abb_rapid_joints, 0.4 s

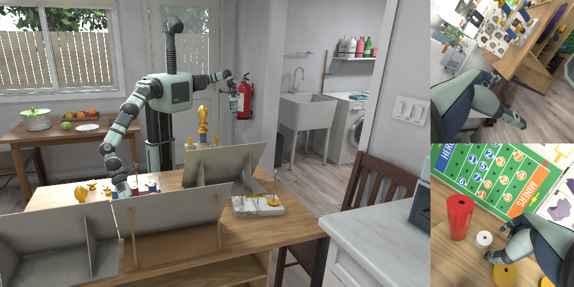R joints 82 47 -22 41 -46 4 21, 496 -598 847, 19 31 -93, 85 -53 -1, 33, tips 13 8 104, 13 71 106, 5 37 62, -8 34 56. L joints 99 132 99 136 72 -27 -118, 217 399 1048, 0 1 -100, -77 64 0, 81, tips 13 10 103, 18 -89 104, 3 -90 105, -11 -90 102. Torso joints 814. Base. Camera 1428 -1131 1507, -63 70 -34, 74 67 1
T_ROB_R: MoveAbsJ [81.9,47.4,-22.4,41.2,-46.1,4.0,21.0], vmax, fine, tool0;
T_ROB_R: g_MoveTo 33.4;
T_ROB_R: Set_thumb [12.7,7.9,104.5];
T_ROB_R: Set_index [12.7,71.2,105.7];
T_ROB_R: Set_middle [5.1,36.6,62.4];
T_ROB_R: Set_ring [-8.4,33.8,55.6];
T_ROB_L: MoveAbsJ [98.6,132.4,99.3,135.8,72.4,-27.0,-117.8], vmax, fine, tool0;
T_ROB_L: g_MoveTo 80.6;
T_ROB_L: Set_thumb [12.6,10.3,103.3];
T_ROB_L: Set_index [17.7,-89.0,104.3];
T_ROB_L: Set_middle [3.4,-89.5,105.3];
T_ROB_L: Set_ring [-10.5,-90.1,102.1];
Set_torso [813.9];
Set_base [0.0,0.0,0.0];

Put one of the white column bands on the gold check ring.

T_ROB_R: MoveAbsJ [75.5,48.9,-18.6,34.0,-47.8,2.9,21.9], vmax, fine, tool0;
T_ROB_R: g_MoveTo 33.6;
T_ROB_R: Set_thumb [12.8,7.4,104.5];
T_ROB_R: Set_index [12.7,71.4,105.7];
T_ROB_R: Set_middle [5.1,36.9,62.7];
T_ROB_R: Set_ring [-8.1,33.8,55.8];
T_ROB_L: MoveAbsJ [98.6,132.3,99.3,135.9,72.3,-26.9,-117.7], vmax, fine, tool0;
Set_base [0.0,-0.1,0.0];
